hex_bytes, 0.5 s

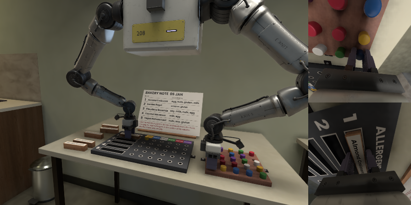R -138 358 935, 0 100 0, 33 0 95, 34. L 243 355 618, 0 100 0, -32 0 -95, 20. Camera 372, 0 16 99, 100 -2 0

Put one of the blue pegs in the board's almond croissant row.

88782B6878007FF7DA8FA743795639800800800FF4
